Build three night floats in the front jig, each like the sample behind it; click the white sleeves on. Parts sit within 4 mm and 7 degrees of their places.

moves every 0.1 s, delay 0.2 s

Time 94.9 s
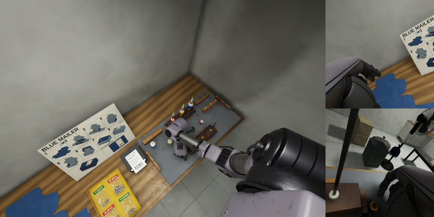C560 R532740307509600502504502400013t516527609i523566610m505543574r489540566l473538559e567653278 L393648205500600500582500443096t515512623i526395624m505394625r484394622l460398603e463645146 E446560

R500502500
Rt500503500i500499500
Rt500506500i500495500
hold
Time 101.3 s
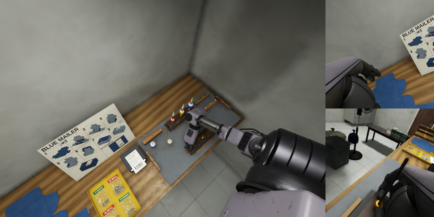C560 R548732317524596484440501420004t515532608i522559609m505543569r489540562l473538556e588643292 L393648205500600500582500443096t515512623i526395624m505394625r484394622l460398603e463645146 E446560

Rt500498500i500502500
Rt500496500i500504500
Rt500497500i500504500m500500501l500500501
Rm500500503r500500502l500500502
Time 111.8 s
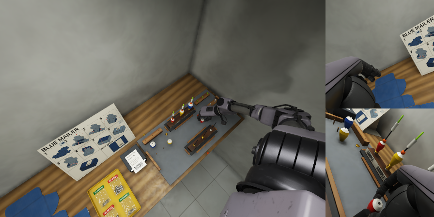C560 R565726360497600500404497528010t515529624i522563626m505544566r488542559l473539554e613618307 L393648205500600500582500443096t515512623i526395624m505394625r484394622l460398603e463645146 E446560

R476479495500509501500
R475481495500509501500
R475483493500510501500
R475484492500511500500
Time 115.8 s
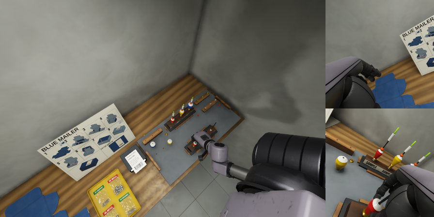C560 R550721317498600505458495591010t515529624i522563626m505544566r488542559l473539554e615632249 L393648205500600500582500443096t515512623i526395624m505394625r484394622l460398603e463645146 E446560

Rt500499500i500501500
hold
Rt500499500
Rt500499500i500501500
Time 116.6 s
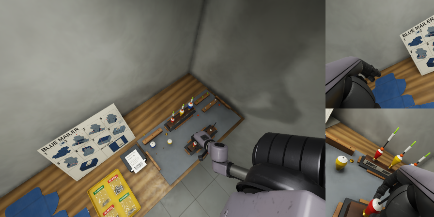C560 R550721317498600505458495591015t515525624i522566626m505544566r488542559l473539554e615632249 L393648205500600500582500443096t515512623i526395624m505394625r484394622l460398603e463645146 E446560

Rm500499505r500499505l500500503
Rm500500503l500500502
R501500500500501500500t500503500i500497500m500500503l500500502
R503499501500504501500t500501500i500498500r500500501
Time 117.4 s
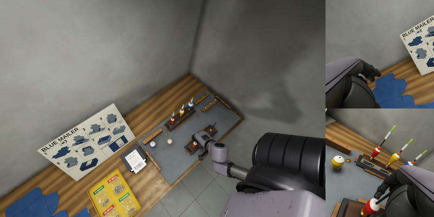C560 R552720318497600505467495594014t515526624i522566625m505544573r489540565l473538559e615632248 L393648205500600500582500443096t515512623i526395624m505394625r484394622l460398603e463645146 E446560

R511499497500518501500t500500501i500499500m500501500r500501500
R511500494500518501500t500501500i500498500r500500499
R511500493500517501500t500505499i500496499m500500499r500500499l500500498
R511501493500517501500t500501500i500501500m500500501r500500501l500500499
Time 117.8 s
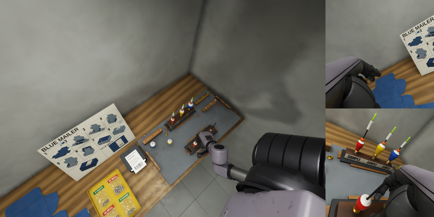C560 R556720318497600505489494599011t515527624i522564625m505543573r489540565l473537560e614632246 L393648205500600500582500443096t515512623i526395624m505394625r484394622l460398603e463645146 E446560

R511501493501518502500r500500501l500500501
R510501493501518502500l500500501
R511501492500518501500
R510502492500517501500
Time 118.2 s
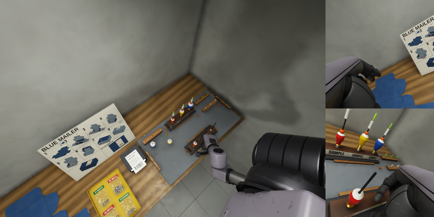C560 R561720315495600507518494598011t515528624i522565625m505544574r489540566l473538559e612632241 L393648205500600500582500443096t515512623i526395624m505394625r484394622l460398603e463645146 E446560

R510503492500517501500
R510504493500517501500
R510504493500518501500
R510505493500518501500
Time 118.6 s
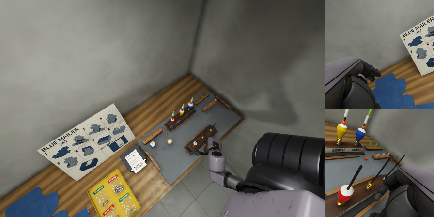C560 R565721312495600508540494591012t515528625i522565625m505544574r489540566l473538559e610633238 L393648205500600500582500443096t515512623i526395624m505394625r484394622l460398603e463645146 E446560

R510507493500517501500
R510510493500518501500
R510513493500518501500
R509520493499518502500
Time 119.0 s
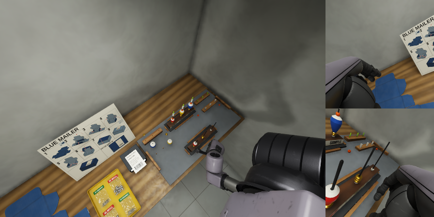C560 R570723309495599509563496578012t515528625i522565625m505544574r489540566l473538559e606635236 L393648205500600500582500443096t515512623i526395624m505394625r484394622l460398603e463645146 E446560

R508526494499516501500
R505527496500513501500
R502525498500511501500
R501515499
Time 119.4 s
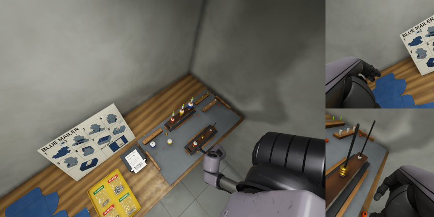C560 R574731306496599510581498559012t515528625i522565625m505544574r489540566l473538559e602639238 L393648205500600500582500443096t515512623i526395624m505394625r484394622l460398603e463645146 E446560

hold
R501500500
hold
R500501501
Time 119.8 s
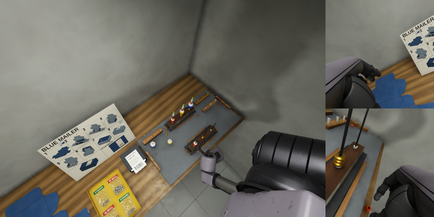C560 R574738306496599510586498551012t515528625i522565625m505544574r489540566l473538559e598642240 L393648205500600500582500443096t515512623i526395624m505394625r484394622l460398603e463645146 E446560

R498504503
R496508506
R497511505
R499512501
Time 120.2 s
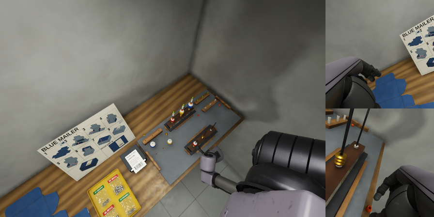C560 R574739307496599510586498551012t515528625i522565625m505544574r489540566l473538559e597642240 L393648205500600500582500443096t515512623i526395624m505394625r484394622l460398603e463645146 E446560

R500507499
hold
Rt500503500i500499500
Rt500506500i500496500
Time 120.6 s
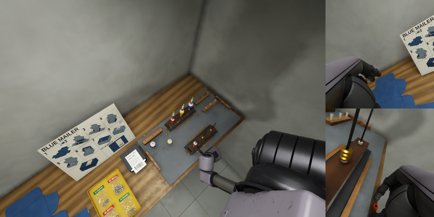C560 R573743307496599510586498551011t515528625i522565625m505544574r489540566l473538559e595644242 L393648205500600500582500443096t515512623i526395624m505394625r484394622l460398603e463645146 E446560

hold
R501501500t500506500i500495500
Rt500506500i500495500
Rt500506499i500495500
Rt500507499i499495500
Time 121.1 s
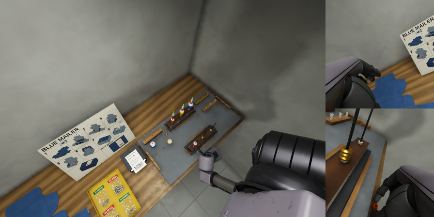C560 R573743307495599510586499551004t515533625i522561626m505544574r489540566l473538559e595644242 L393648205500600500582500443096t515512623i526395624m505394625r484394622l460398603e463645146 E446560

Rt500503499i500498500
Rt501507498i500494498m500500498r500500498l500500499
Rm500500497r500500497l500500497
Rt501509498i499493497
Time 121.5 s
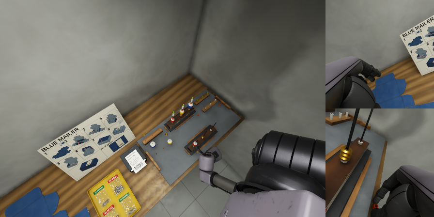C560 R573743307495599510586499551001t515535625i521558626m505544574r489540566l473538559e595644242 L393648205500600500582500443096t515512623i526395624m505394625r484394622l460398603e463645146 E446560

Rm500500497r500500497
Rm500500497r500500497l500500498
Rm500500497
Rm500500497r500501498l500501498
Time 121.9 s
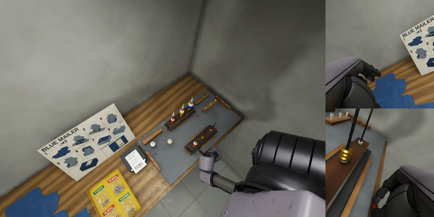C560 R573743308496599510586499551000t514536625i521557626m505544571r489540563l473538557e595644242 L393648205500600500582500443096t515512623i526395624m505394625r484394622l460398603e463645146 E446560

R501500500
R501494500
R500487500
R499483500
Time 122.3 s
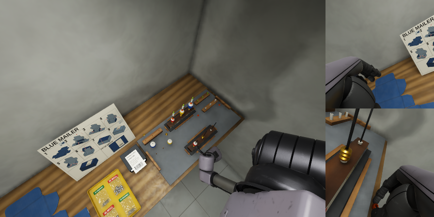C560 R574742307496599510586499551000t514536625i521558626m505544567r488541560l473538554e595644242 L393648205500600500582500443096t515512623i526395624m505394625r484394622l460398603e463645146 E446560

R499481500
R499473500
R498464501
R493456503
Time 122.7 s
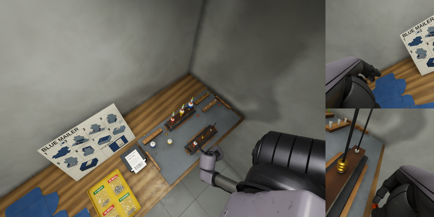C560 R573735307496599510586498551000t514537625i521558626m505544567r488541560l473538554e598642240 L393648205500600500582500443096t515512623i526395624m505394625r484394622l460398603e463645146 E446560

R487454506
R480456508
R475458510
R469462513
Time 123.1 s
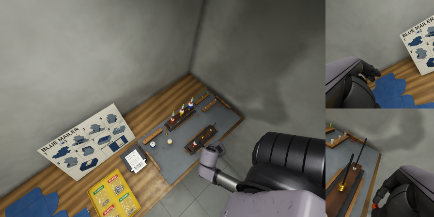C560 R568714309496599510586498551000t514537625i521558626m505544567r488541560l473538554e603638237 L393648205500600500582500443096t515512623i526395624m505394625r484394622l460398603e463645146 E446560

R467467514t503507498m500500499r500500499l500501499
R469475512
R476485509
R486493506
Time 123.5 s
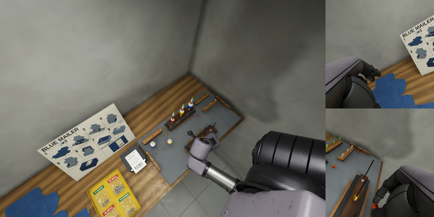C560 R557700314495599510586499551000t514536625i521558626m505544567r488541559l473539554e596642238 L393648205500600500582500443096t515512623i526395624m505394625r484394622l460398603e463645146 E446560

hold
hold
hold
R497501499
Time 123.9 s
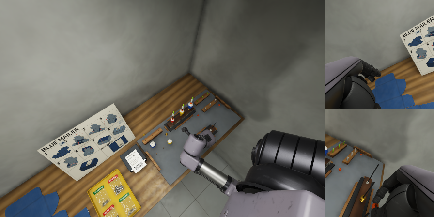C560 R552698316496599510586498551000t515536625i521558626m505544566r488541559l472539553e589646240 L393648205500600500582500443096t515512623i526395624m505394625r484394622l460398603e463645146 E446560

R494501499
R493502499
R495503500
R498504500
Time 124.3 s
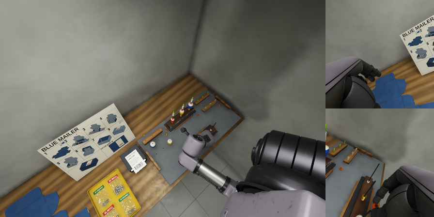C560 R550698315496599510586498551000t515536625i521558626m505544566r488541559l472539553e588646239 L393648205500600500582500443096t515512623i526395624m505394625r484394622l460398603e463645146 E446560

R500504500
R500506500
R500510500
R500519500
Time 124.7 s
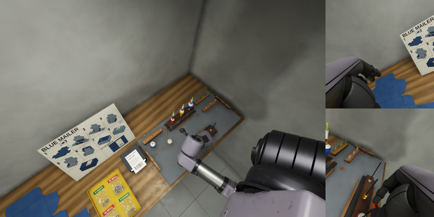C560 R549700315496599510586498551000t515536625i521558626m505544566r488541559l472539553e586647239 L393648205500600500582500443096t515512623i526395624m505394625r484394622l460398603e463645146 E446560

R500528501
R500529501
R500526501
R500515501
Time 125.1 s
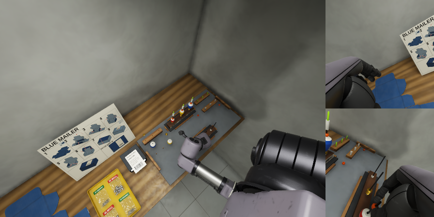C560 R549711316496599510586498551000t515536625i521558626m505544566r488541559l472539553e585647241 L393648205500600500582500443096t515512623i526395624m505394625r484394622l460398603e463645146 E446560

hold
R500500500
hold
Rt501505498i500495498
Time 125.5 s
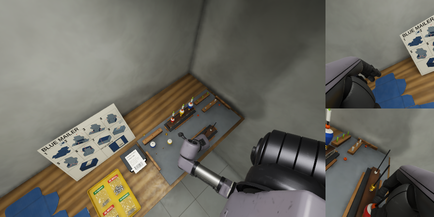C560 R549715316496599510586498551000t515536625i521558626m505544566r488541559l472539553e585648241 L393648205500600500582500443096t515512623i526395624m505394625r484394622l460398603e463645146 E446560

Rt500502500i500498500
Rt500499500i500501500
hold
Rt500499500i500501500
Ri500501500
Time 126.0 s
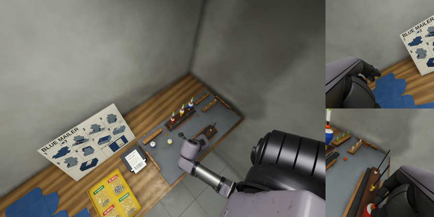C560 R549714316496599510586498551001t515535625i521559626m505544566r488541559l472539553e585648241 L393648205500600500582500443096t515512623i526395624m505394625r484394622l460398603e463645146 E446560

Rt500497500i500503500
Rt500494500i500505500m500500502r500499502l500499502
Rm500500505r500499504l500499504
Rt500497499i500502500m500500506r500499505l500499504
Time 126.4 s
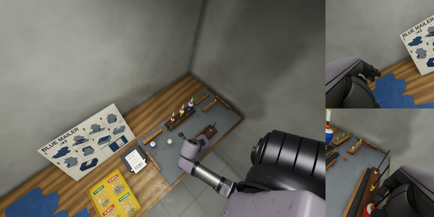C560 R549714316496599510586498551006t515532625i522562626m505544566r488541559l473539554e585648241 L393648205500600500582500443096t515512623i526395624m505394625r484394622l460398603e463645146 E446560

Rm500500505r500500505l500499504
Rm500500503r500500503
R500500499t500499500m500500502r500500502
R503498495500497500500t500496500i500504500
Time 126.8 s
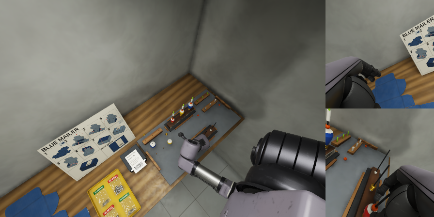C560 R549714316496599510586498551010t515529624i522564626m505544573r489540565l473538559e585648241 L393648205500600500582500443096t515512623i526395624m505394625r484394622l460398603e463645146 E446560

R505495492500494500500t501492500i501507500
R502489496500492500500t500490500i501510500
R497483503500491500500t500491500i501508500
R490483512500488500500
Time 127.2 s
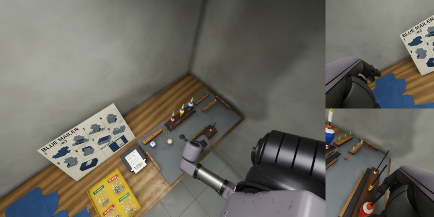C560 R551713314495599510583498556017t515524624i522569626m505544574r489540566l473538559e587646239 L393648205500600500582500443096t515512623i526395624m505394625r484394622l460398603e463645146 E446560

R484485517500485500500
R480488519500483500500
R478491518500483500500
R477494515500483500500
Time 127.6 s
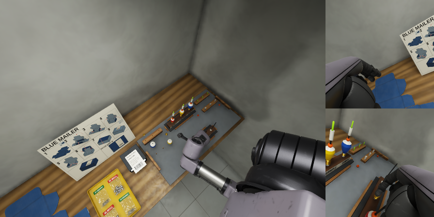C560 R544706320493599508568498573027t515517624i523575626m505544574r489540566l473538559e588646241 L393648205500600500582500443096t515512623i526395624m505394625r484394622l460398603e463645146 E446560

R475497513500483500500
R474500510500483501500
R473501508500482501500
R472504504500482500500
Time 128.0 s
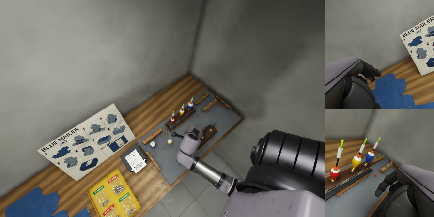C560 R533704325492599506547499588027t515517624i523575626m505544574r489540566l473538559e585648244 L393648205500600500582500443096t515512623i526395624m505394625r484394622l460398603e463645146 E446560

R472507501500483500500
R472511498500483501500
R474516495500483501500
R475525493500483501500
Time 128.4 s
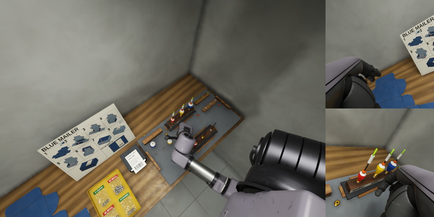C560 R523706326491599504526499596027t515517624i523575626m505544574r489540566l473538559e580650244 L393648205500600500582500443096t515512623i526395624m505394625r484394622l460398603e463645146 E446560

R478533492500484500500
R487533494500489500500
R494528496500493501500
R499516498
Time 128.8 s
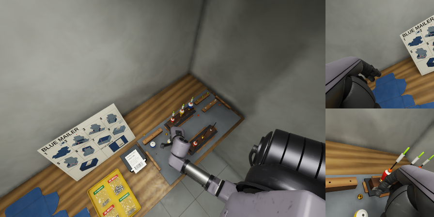C560 R512719323490600501501499600027t515517624i523575626m505544574r489540566l473538559e574651243 L393648205500600500582500443096t515512623i526395624m505394625r484394622l460398603e463645146 E446560

hold
hold
hold
R501504500
R501509501
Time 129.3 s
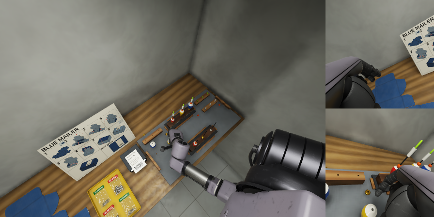C560 R512723322489599501498499600027t515517624i523575626m505544574r489540566l473538559e574651244 L393648205500600500582500443096t515512623i526395624m505394625r484394622l460398603e463645146 E446560

R500512501
R500514501
R500514500
R500513500
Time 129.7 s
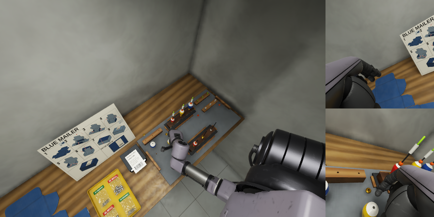C560 R512727322489599501499499600027t515517624i523575626m505544574r489540566l473538559e574652246 L393648205500600500582500443096t515512623i526395624m505394625r484394622l460398603e463645146 E446560

R500508500
hold
R500500500
Rt500502500i500498500
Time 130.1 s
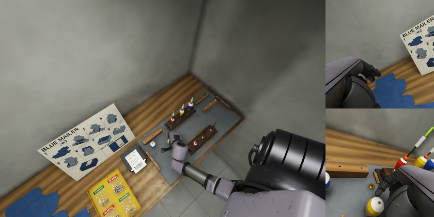C560 R512732322489599501499499600027t515517624i523575626m505544574r489540566l473538559e573652247 L393648205500600500582500443096t515512623i526395624m505394625r484394622l460398603e463645146 E446560

Rt500506500i499494500
hold
Rt500505500i499494500
Rt500504500i499494500
Rt500504500i499494500
Rt500504500i499494500
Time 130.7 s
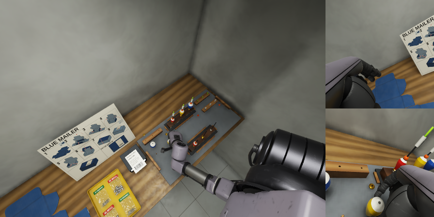C560 R512732322489599501499499600019t515523624i522569626m505544574r489540566l473538559e573652247 L393648205500600500582500443096t515512623i526395624m505394625r484394622l460398603e463645146 E446560

Rt501501500i500497499
Rt501505499i500493498m500500498r500500498l500500499
Rm500500497r500500497l500500497
Rt500508498i499492498m500500497
